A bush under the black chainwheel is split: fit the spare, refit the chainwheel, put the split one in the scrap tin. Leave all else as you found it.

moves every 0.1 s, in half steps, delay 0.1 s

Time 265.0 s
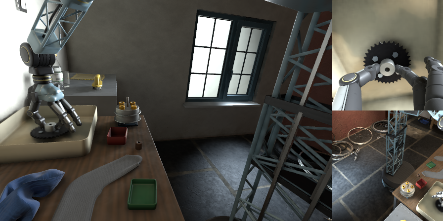C521 R387585412500600500600500501034t500470675i530602673m500526677r470604672e474450372

R500488500
R500476500r500497501
R500454500i500497501r500497501
R502426499r500497501
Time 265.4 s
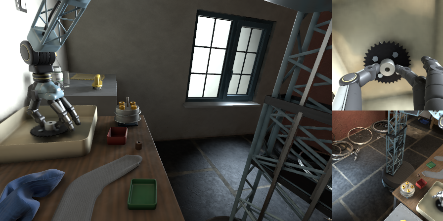C521 R387582412500600500600500501034t500470675i530596676m500526677r470599674e473448372

R500400500r500496502
R502378503
R519378512
R540386525
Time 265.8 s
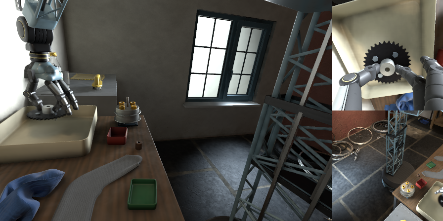C521 R388561413499600500600501501034t500470675i530594676m500526677r470595676e470428367

R567412542
R583436558
R597464566
R601480568
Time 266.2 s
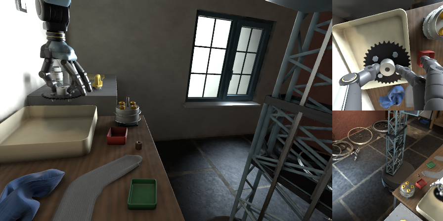C521 R402546422499600500600501501034t500470675i530594676m500527677r470595676e472403367

R602490567
R602492567
R602494567
R601492568
